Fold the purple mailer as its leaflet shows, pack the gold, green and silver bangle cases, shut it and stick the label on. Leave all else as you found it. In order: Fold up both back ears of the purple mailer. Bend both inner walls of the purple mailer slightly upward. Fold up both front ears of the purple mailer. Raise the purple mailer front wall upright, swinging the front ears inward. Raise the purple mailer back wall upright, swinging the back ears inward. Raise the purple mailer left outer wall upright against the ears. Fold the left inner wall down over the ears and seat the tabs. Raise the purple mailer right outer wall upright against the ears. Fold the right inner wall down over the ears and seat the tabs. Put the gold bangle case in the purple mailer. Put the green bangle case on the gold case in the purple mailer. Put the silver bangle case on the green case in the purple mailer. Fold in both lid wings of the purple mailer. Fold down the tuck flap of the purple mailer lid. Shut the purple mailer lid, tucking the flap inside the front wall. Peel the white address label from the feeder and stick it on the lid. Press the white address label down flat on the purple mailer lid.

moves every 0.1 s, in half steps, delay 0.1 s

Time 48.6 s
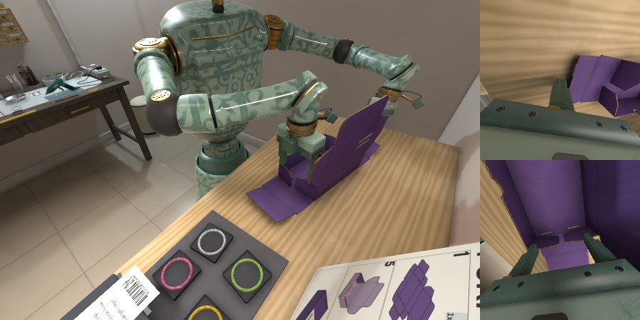C539 R534604362501600499560499420089e461553356 L608616415474595481424467444000e605565495

hold
hold
L496514498
L492524499
L484518491499500502500
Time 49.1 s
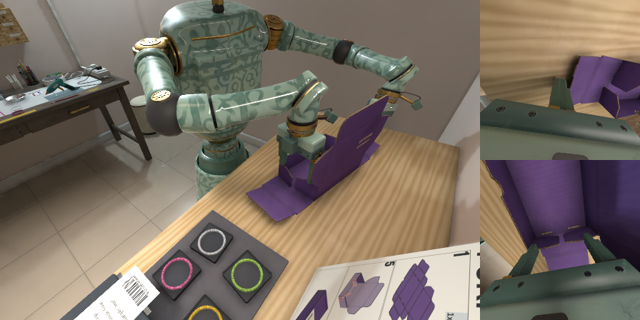C539 R534604362501600499560499420089e461553356 L607618415474595481424467444000e605566495

L480506482498500504500
L480498482495500506500
L484492486493500510500
L484482486488500517500
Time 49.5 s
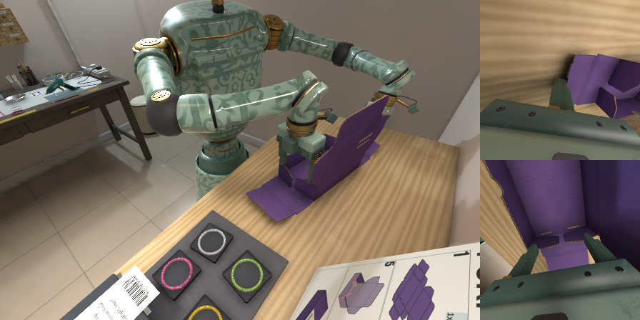C539 R534604362501600499560499420089e461553356 L604617412468592477426461445000e604567495

L479472484484500521500
R498524499 L474464480479500523500
L475458478475500522510
L469460475476498515508
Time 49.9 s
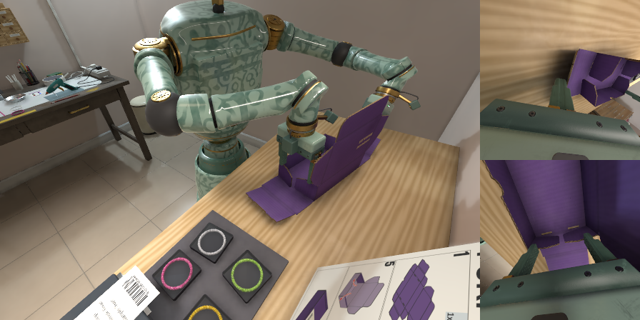C539 R534604362501600499560499420089e461553356 L599610409456582464433443452008e604568498

L463464470478496510513
L457474463482496505500
L456482461484496502516
L453488459489498504500
